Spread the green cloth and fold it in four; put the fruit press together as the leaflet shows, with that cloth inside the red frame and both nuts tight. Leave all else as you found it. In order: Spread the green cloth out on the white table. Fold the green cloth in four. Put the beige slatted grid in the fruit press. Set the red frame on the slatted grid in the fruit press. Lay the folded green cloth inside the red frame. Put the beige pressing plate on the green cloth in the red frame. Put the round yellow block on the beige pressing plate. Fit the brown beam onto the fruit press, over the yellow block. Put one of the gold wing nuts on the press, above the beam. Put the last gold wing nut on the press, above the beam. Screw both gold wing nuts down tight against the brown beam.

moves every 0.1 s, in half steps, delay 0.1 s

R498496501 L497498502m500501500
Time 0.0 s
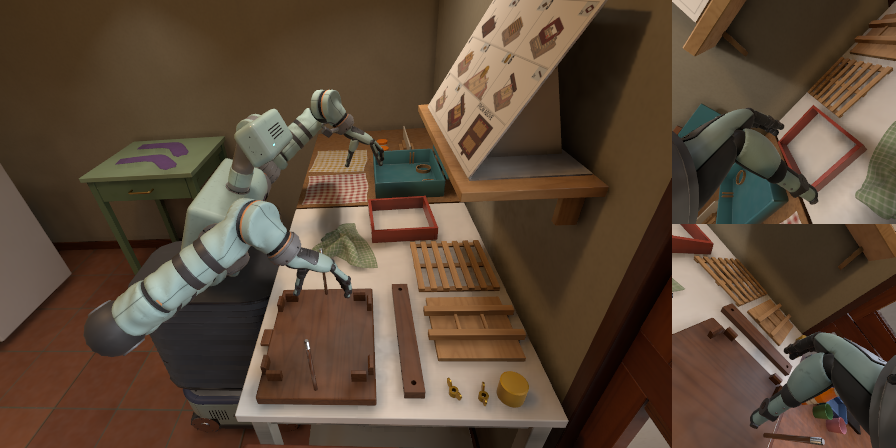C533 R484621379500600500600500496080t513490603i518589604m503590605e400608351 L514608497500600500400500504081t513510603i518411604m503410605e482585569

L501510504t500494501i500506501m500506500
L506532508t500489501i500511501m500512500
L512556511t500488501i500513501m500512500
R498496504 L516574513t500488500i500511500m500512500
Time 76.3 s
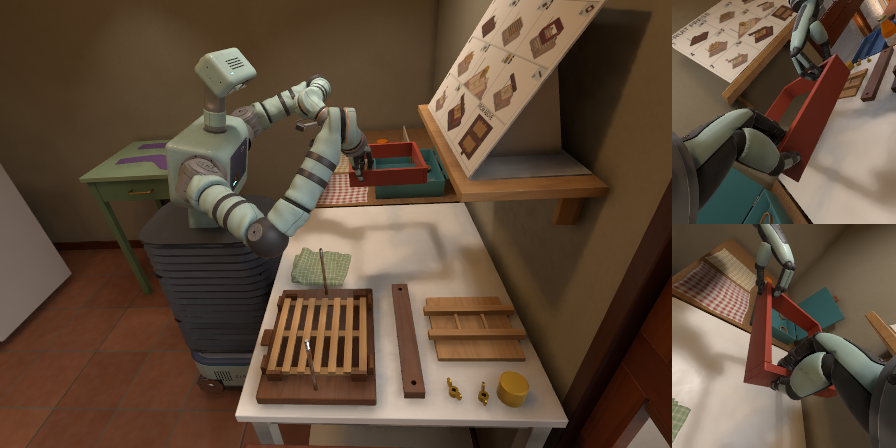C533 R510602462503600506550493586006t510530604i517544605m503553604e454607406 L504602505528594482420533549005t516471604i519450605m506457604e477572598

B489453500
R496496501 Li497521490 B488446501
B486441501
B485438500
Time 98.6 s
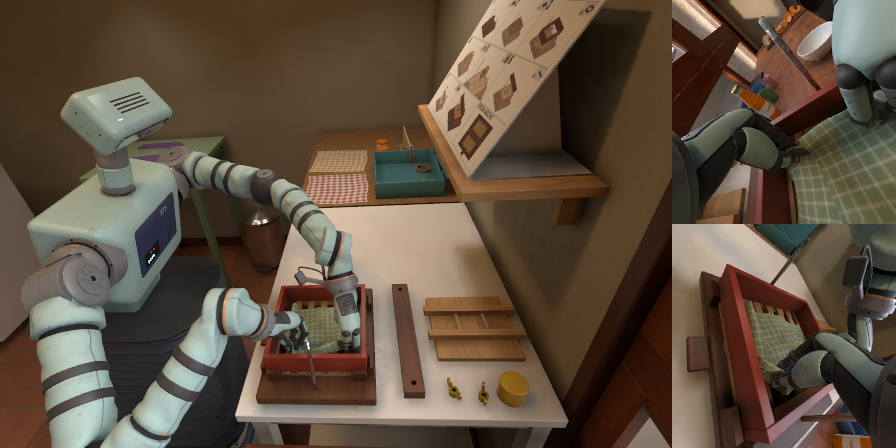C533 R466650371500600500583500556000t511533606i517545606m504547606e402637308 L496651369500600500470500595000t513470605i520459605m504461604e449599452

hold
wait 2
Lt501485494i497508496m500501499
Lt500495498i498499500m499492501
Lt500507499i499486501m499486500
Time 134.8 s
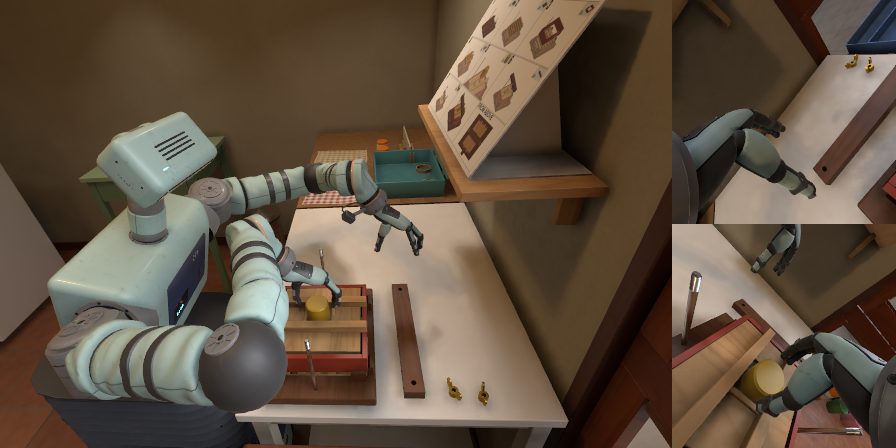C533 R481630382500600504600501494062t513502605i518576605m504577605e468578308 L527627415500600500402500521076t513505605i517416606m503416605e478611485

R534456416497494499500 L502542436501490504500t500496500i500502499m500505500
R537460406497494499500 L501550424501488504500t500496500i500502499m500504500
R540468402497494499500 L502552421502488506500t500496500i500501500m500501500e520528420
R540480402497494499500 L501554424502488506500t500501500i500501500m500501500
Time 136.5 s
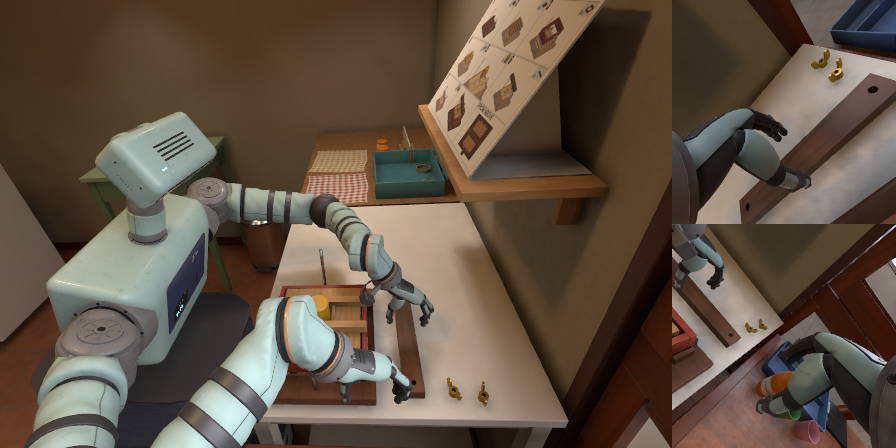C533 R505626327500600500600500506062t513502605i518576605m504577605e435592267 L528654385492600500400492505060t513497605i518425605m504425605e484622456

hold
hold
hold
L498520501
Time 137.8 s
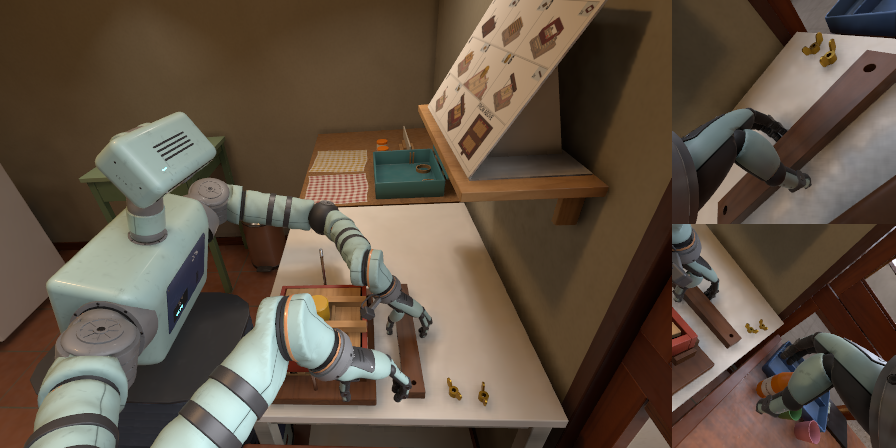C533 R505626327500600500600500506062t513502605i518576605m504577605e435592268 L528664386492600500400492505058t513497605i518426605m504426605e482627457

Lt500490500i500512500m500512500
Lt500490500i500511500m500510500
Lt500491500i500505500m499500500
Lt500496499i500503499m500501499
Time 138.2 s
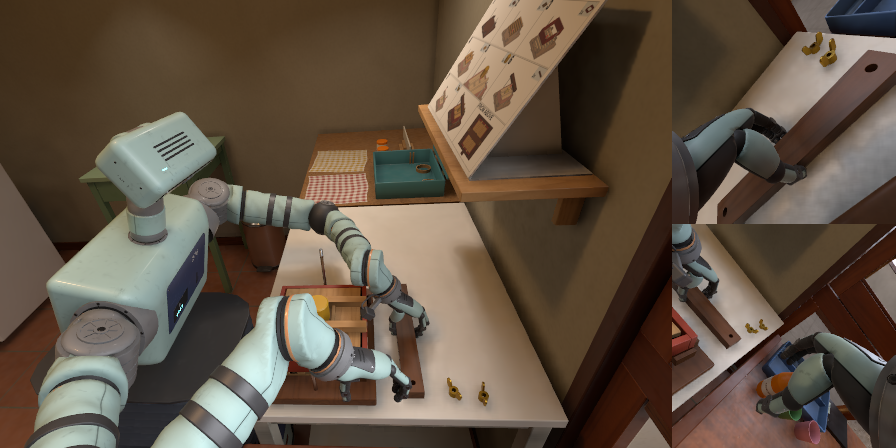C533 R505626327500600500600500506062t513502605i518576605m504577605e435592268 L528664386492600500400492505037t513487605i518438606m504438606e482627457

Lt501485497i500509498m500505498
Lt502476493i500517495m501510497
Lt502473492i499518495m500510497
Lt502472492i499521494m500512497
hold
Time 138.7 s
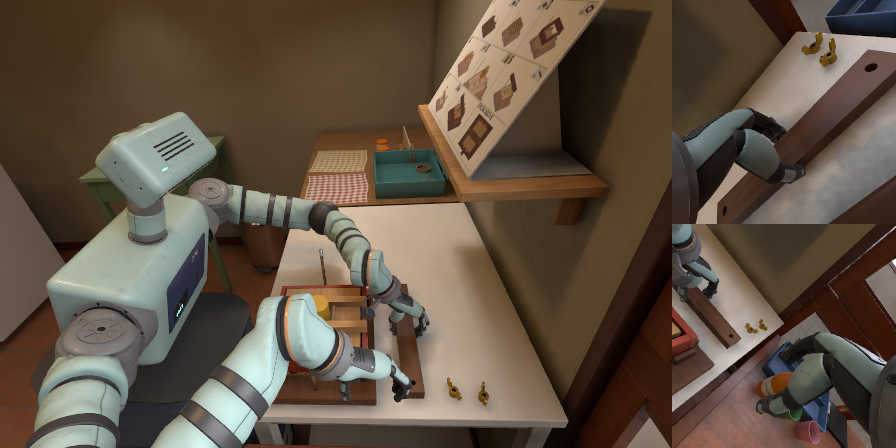C533 R505626327500600500600500506062t513502605i518576605m504577605e435592268 L528664386492600500400492505035t512486604i517439605m503438605e482627457

hold
Lt503471491i500519494
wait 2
L497476502
L496454501
L489432502
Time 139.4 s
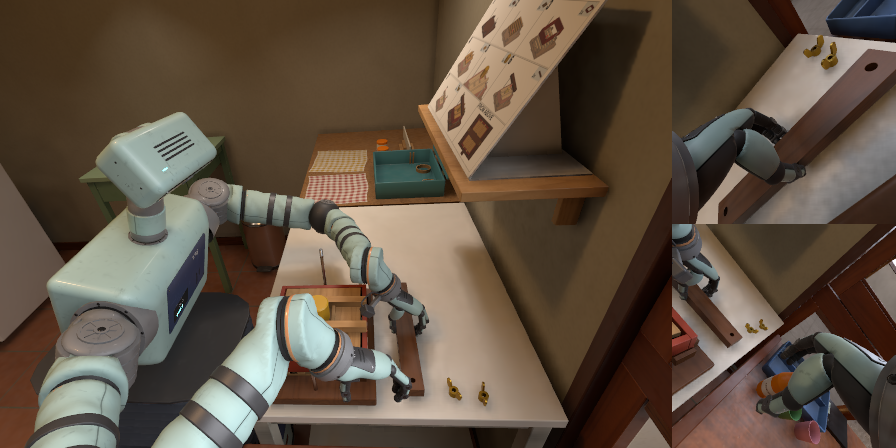C533 R505626327500600500600500506062t513502605i518576605m504577605e435592268 L528661386492600500400492505034t513486604i518439605m503439605e482626457

L480416502
L467408501
L457406501
L442412501
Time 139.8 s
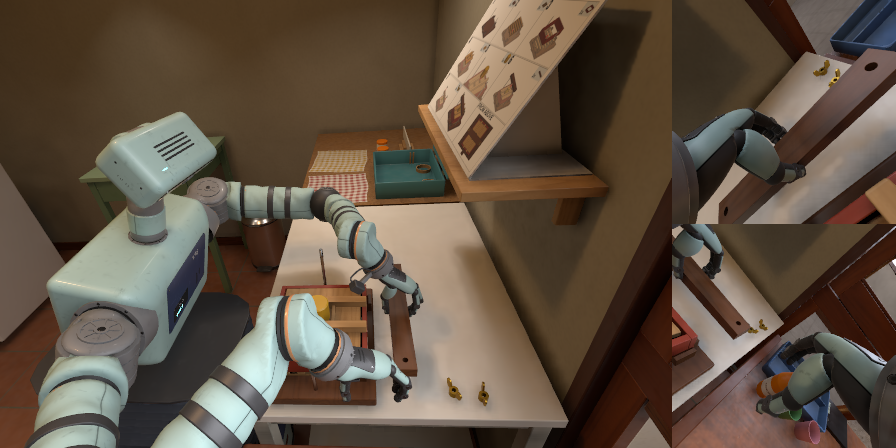C533 R505626327500600500600500506062t513502605i518576605m504577605e435592268 L523643385492600500400492505034t513486604i518439605m503439605e484617457

L428422498
L417430499
L411438498
L407442499
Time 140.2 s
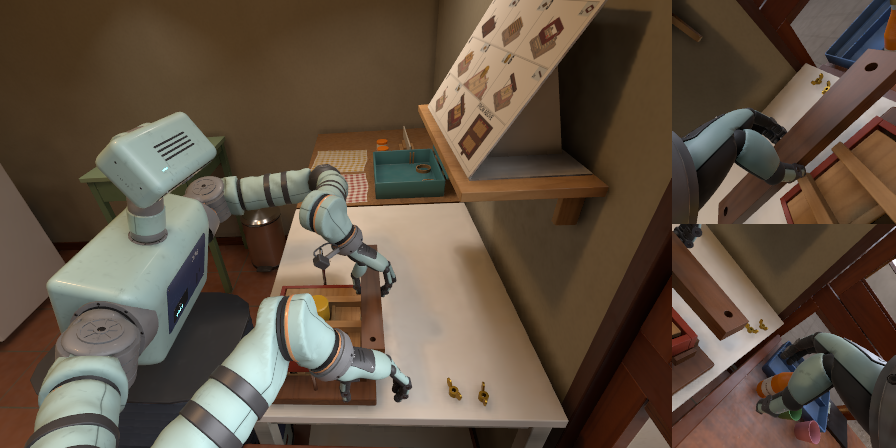C533 R505626327500600500600500506062t513502605i518576605m504577605e435592268 L507628385493600500400493505034t513486604i518439605m503439605e485601459

L407446499501502502500e489426498
L414452499e487436492
L424458499e485440489
L440472500e488458494
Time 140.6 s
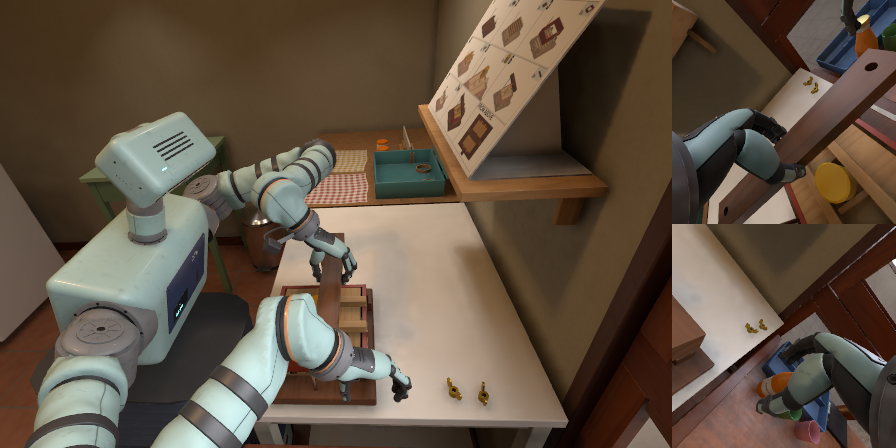C533 R505626327500600500600500506062t513502605i518576605m504577605e435592268 L488617384493600501400493506034t513486604i518439605m503439605e483584458

L457488501
L474504501
L488516501
L497510502
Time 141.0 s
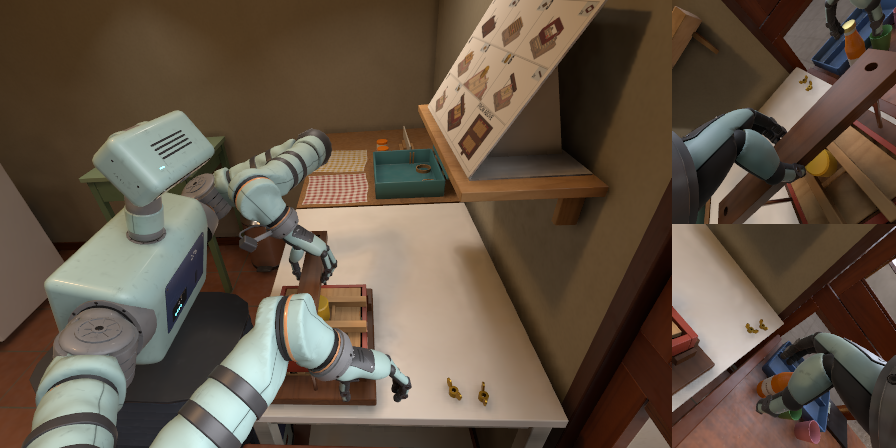C533 R505626327500600500600500506062t513502605i518576605m504577605e435592268 L480617384492600501400492506034t513486604i518439605m503439605e480577457

hold
hold
hold
L498500501
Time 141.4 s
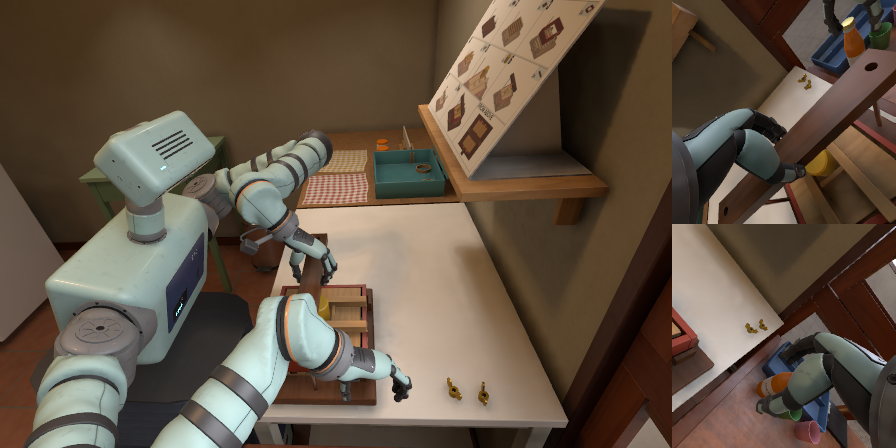C533 R505626327500600500600500506062t513502605i518576605m504577605e435592268 L480618384492600501401492506034t513486604i518439605m503439605e481578457

L500504500
L501504502502500499500
L499502503
L498502501
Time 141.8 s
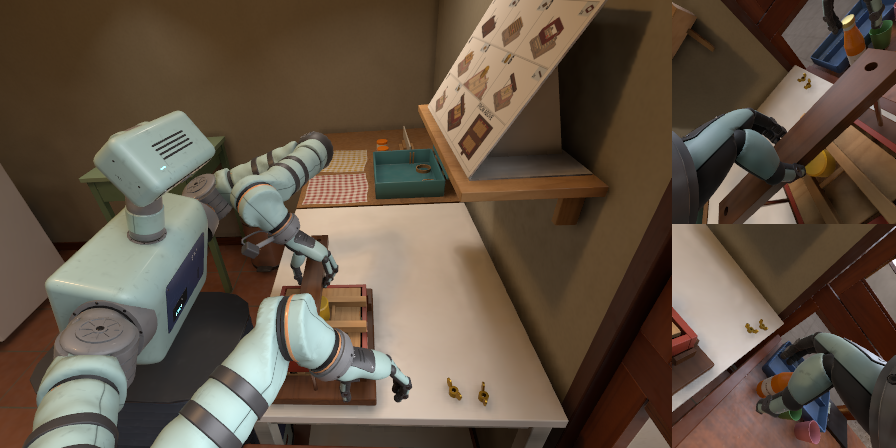C533 R505626327500600500600500506062t513502605i518576605m504577605e435592268 L481619384492600502400492506034t513486604i518439605m503439605e481579456

L499502503499500498500
L499502503
L498502504
L495500503
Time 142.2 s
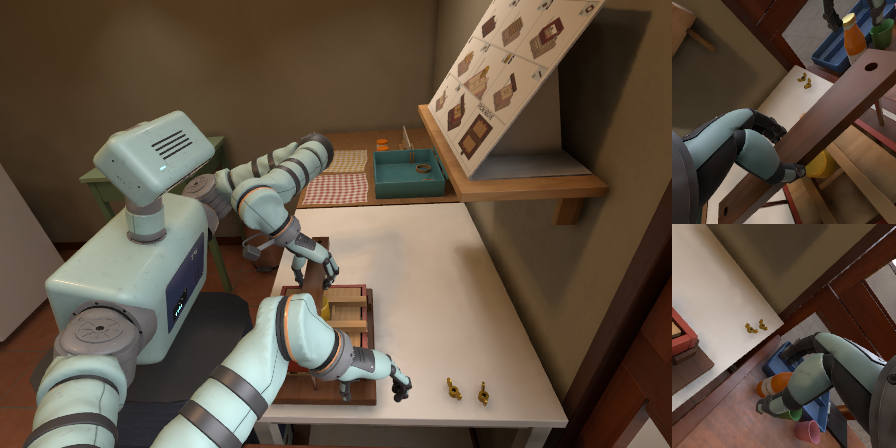C533 R505626327500600500600500506062t513502605i518576605m504577605e435592268 L481621384493600501400493506034t513486604i518439605m503439605e481579456

L494500502
L497500499
L497500499
L498500501
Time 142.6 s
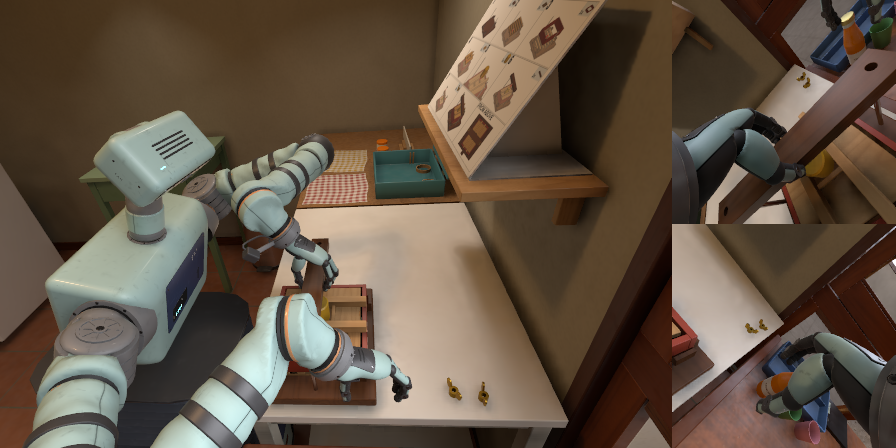C533 R505626327500600500600500506062t513502605i518576605m504577605e435592268 L481622384493600501400493506034t513486604i518439605m503439605e482580456

L499500503
L499500503
L498502504
L497512502
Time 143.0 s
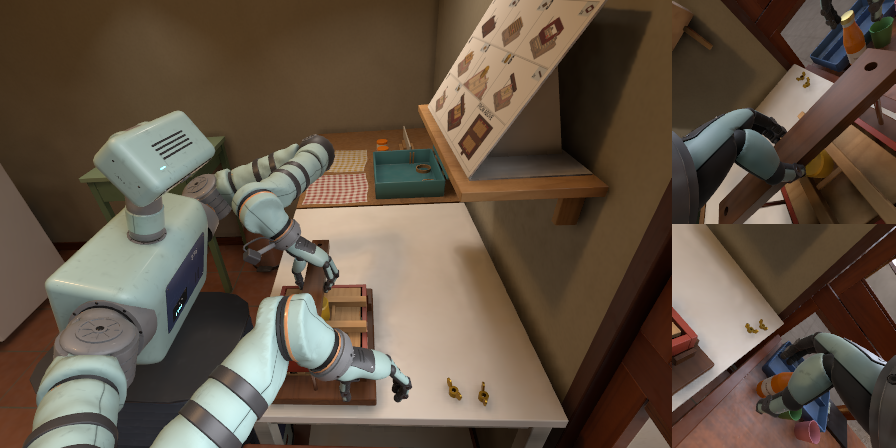C533 R505626327500600500600500506062t513502605i518576605m504577605e435592268 L481623384493600501400493506034t513486604i518439605m503439605e482581456

L497522502
L497524502e509534496
L497522502e509532499
L498520501
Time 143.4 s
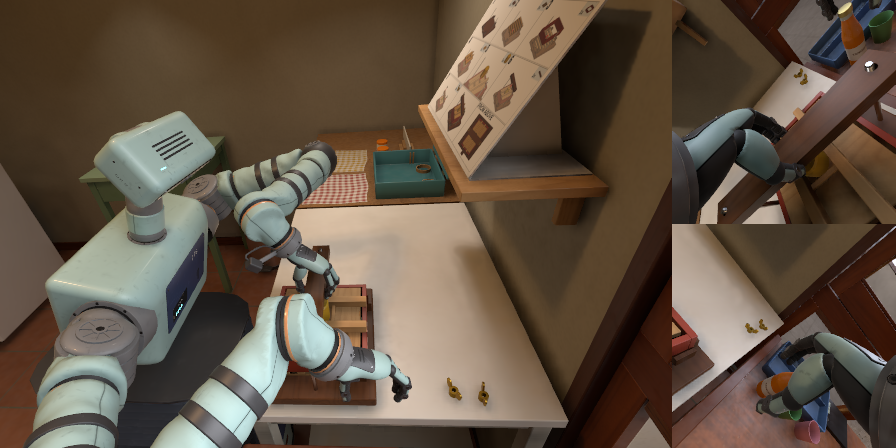C533 R505626327500600500600500506062t513502605i518576605m504577605e435592268 L481628384493600501400493506034t513486604i518439605m503439605e483584456

L498512501
L497504502
hold
hold
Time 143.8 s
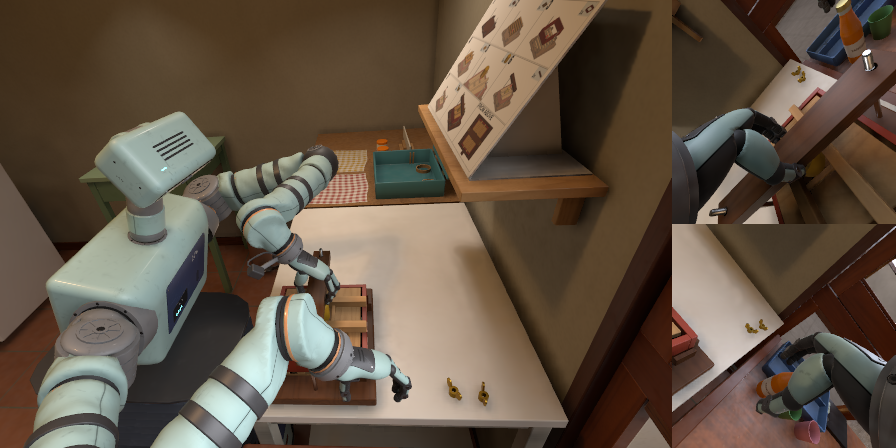C533 R505626327500600500600500506062t513502605i518576605m504577605e435592268 L481631384493600501400493506034t513486604i518439605m503439605e484587455

hold
Rt500499500i499502500m500495499
Rt500495500i498506500m500481492
Rt500491499i496510499m501464474
Rt500490499i496510499m501467463
Rt500492499m502481470
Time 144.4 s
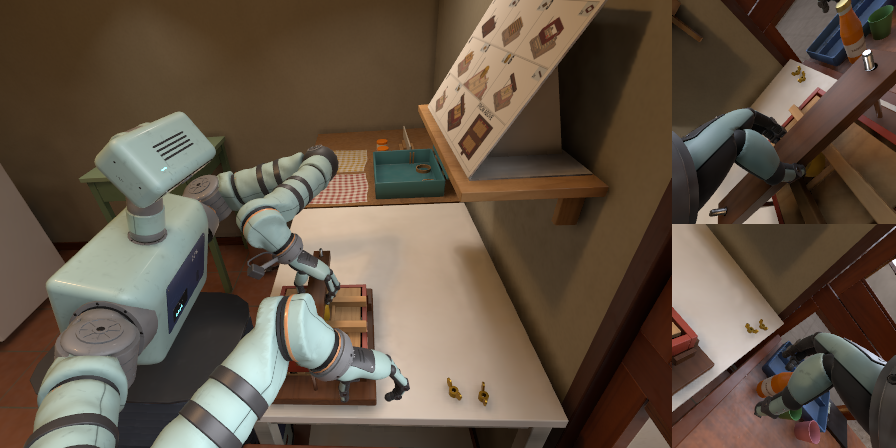C533 R505626327500600500600500506059t512497605i516583605m503555596e435592268 L481631384493600501400493506034t513486604i518439605m503439605e484587455

hold
Rm500498494
Rm500500495
hold
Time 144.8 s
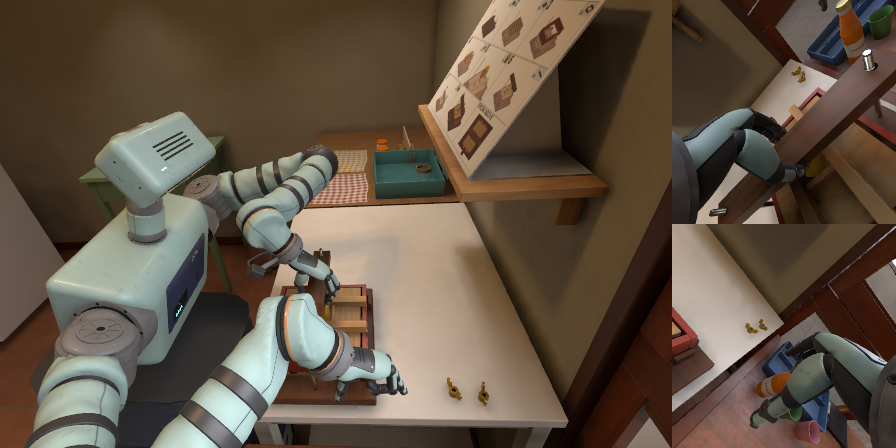C533 R505626327500600500600500506060t512489603i513587604m505536566e435592268 L481631384493600501400493506034t513486604i518439605m503439605e484587455

hold
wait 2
Li498520494m501512496
hold
hold
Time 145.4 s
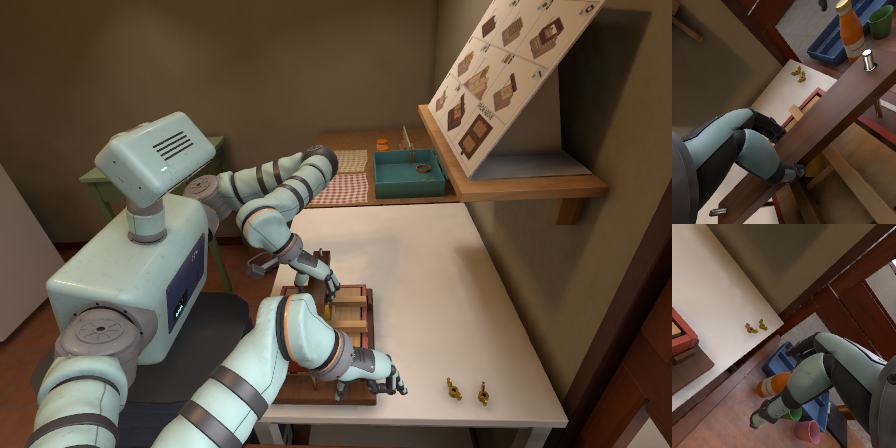C533 R505626327500600500600500506060t513489603i513587604m505537562e435592268 L481631384493600501400493506034t513486604i517439605m504439605e484587455

hold
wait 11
R520506511500492500500t500509502i500496501 L497498502t501481496i500513497m500508498
R545516520500486500500t500514501i500491501 Lt500495500i500503500m500502500
R567526527500482500500t500515501i500488501 Lt500501500i500499500m500499500
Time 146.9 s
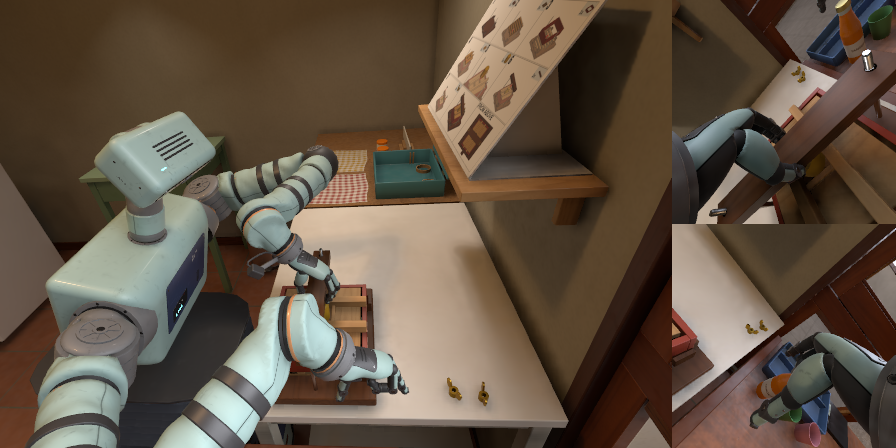C533 R507627328500600500600500508058t513491604i513586605m505537562e437593268 L481631384493600501400493506035t512486604i516439605m504439605e484587455

R582532531502480499500t500511500 Lt500501500i500499500m500499500
R589536534501474497500t500511500i500496498 Lt500501500i500498500m500498500
R589538534499470498500t500512500i500495499 L498494501t500502500i500498500m500498500
R589538534499470498500t500511500i500491500 L501476502t501506500i500493500m500493500
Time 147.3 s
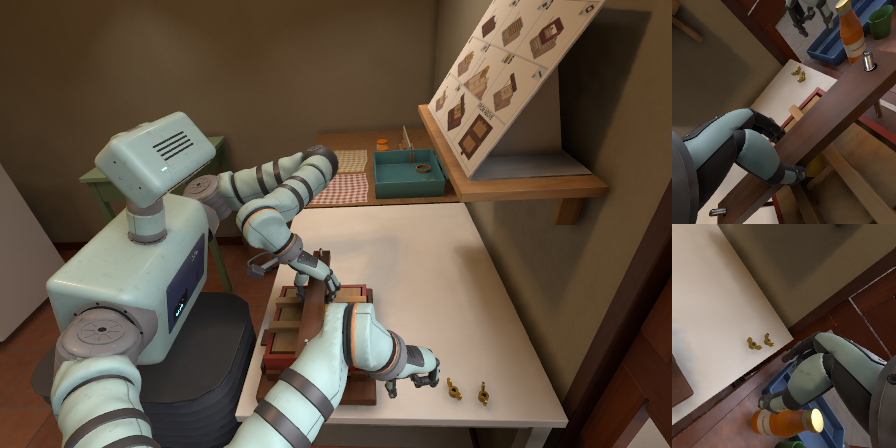C533 R524634334499600501597501525035t513507605i513573606m505537562e450603276 L481631384493600501400493506039t512488605i516437605m504437606e484587455

R590536535499470496500t500503500i500489500 L507458503t501502500i500496500m500496500
R590534535499472496500t500502500i500496500 L527458501500504500500t500505500i501492500m500493500
R587536535501476497500t500502500i500495500 L552466498499510498500t500508500i501489500m500489500e507534514
R580538532501478497500t500503499i500495499 L578472497498514497500t500510500i501489500m500488500e512558514
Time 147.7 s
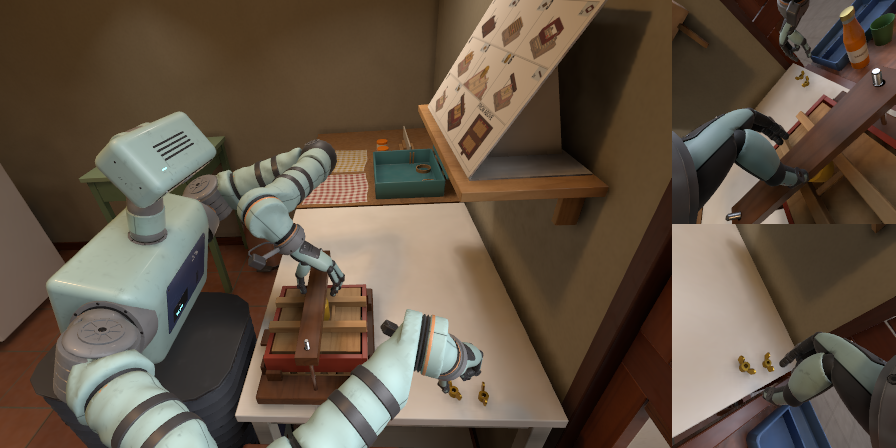C533 R544643341499600500589501546022t513516605i513564606m505537562e464611290 L484624383493600501401493507049t513492605i517431606m504431606e483584457

R564536526499480498500t500501500i500497500 L594474496499516496500e512566504
R536534517499488498500t500501500 L599480495499516496500e510572493
R512530506 L599488495498516494500i500499500e507576485
R501516502 L600502494498516494500
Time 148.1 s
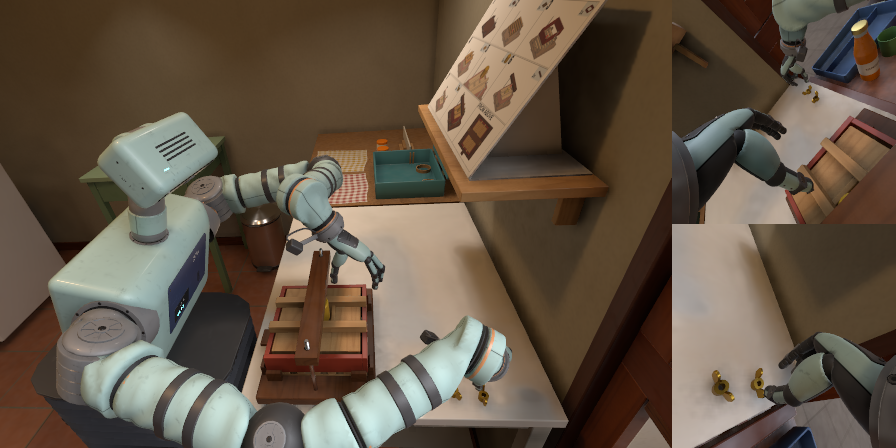C533 R559652347499600500582501558018t513518604i513561606m505537562e472615307 L504619382494600502402494519070t513502605i517420606m504419606e485596457

L599518495498516494500
L597532496498516494500
L594542496497516495500
L590546496498516494500
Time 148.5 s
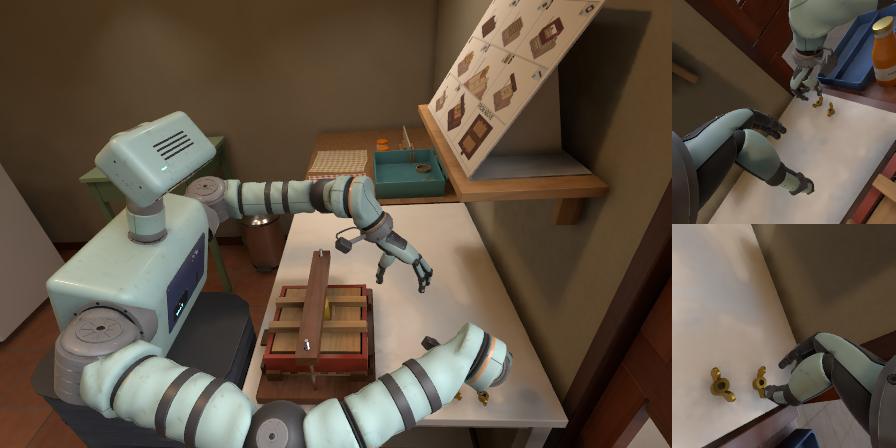C533 R559654347500600500582500558018t513518605i513561606m505537562e472617308 L527623381497600501405497531071t513502605i517420606m504419606e485610452

L583542497498516494500
L563534496498512494500
L542524498498508494500
L522510500
